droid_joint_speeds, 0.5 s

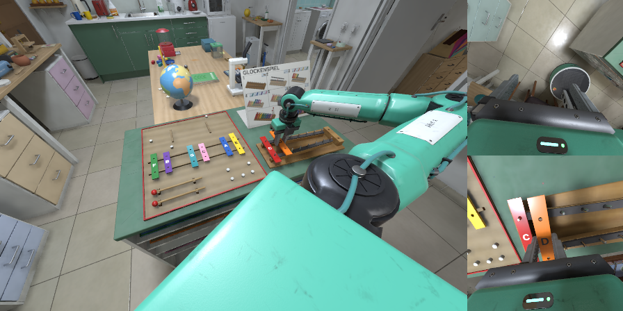R joints 86 109 -97 119 -95 79 39, 322 -589 79, 0 0 -100, -48 -88 0, 27. L joints -7 115 18 114 117 -90 29, 442 445 319, 0 0 -100, 0 -100 0, 110. Torso joints 571. Base. Head -46 48. Camera 107 -57 581, 46 -48 -75, -72 -69 0

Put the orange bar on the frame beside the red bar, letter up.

[-0.03, -0.02, -0.04, -0.01, -0.03, -0.06, 0.01, 1.00, 0.00, 0.00, 0.00, 0.00, 0.00, 0.00, 0.00, 0.00, 0.000, 0.000, 0.000, 0.000, 0.00, 0.00]
